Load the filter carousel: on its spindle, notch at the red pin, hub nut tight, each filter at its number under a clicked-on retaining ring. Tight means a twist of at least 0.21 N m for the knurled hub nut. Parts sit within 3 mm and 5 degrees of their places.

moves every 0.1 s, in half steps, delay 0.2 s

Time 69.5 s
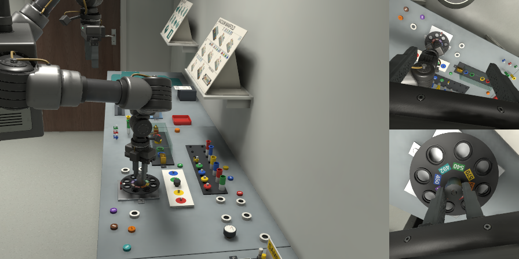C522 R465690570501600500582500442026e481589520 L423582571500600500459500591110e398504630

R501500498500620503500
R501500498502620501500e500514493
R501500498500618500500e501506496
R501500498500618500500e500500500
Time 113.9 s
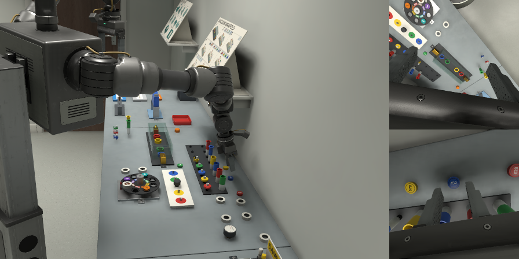C522 R557693602527596508527500404037e528591549 L432582605500600500429500571110e388504651

R502510501
hold
hold
hold
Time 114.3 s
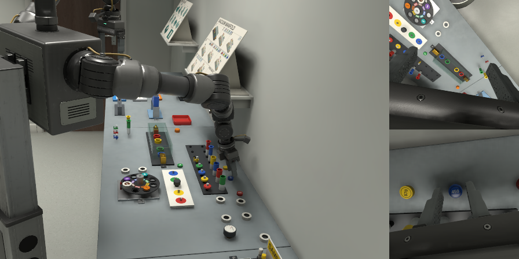C522 R559697603528596510532500405037e527593549 L432582605500600500429500571110e388504651

hold
R497514500
R497528500
R497530500
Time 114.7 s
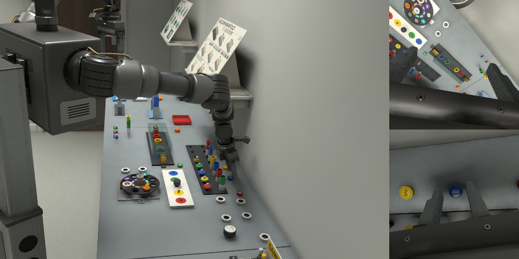C522 R559698603528595510532500405037e527593549 L432582605500600500429500571110e388504651

R500518500
R500510500
R500502500
hold
